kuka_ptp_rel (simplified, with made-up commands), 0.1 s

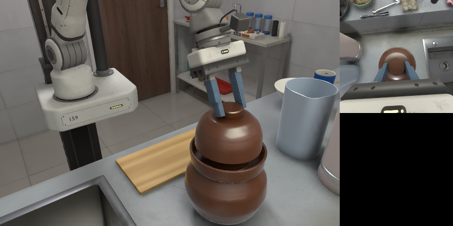R joints -19 28 88 -11 40 23, 695 193 1073, 43 2 -90, 5 -100 0, 47. Torso joints 500. Camera 1067 -143 1336, -77 41 -49, 49 87 -4

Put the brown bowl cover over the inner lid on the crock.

PTP_REL {A1 -0.02, A2 0.51, A3 0.54, A4 -0.30, A5 -1.01, A6 0.38}
GRIP(35.1)
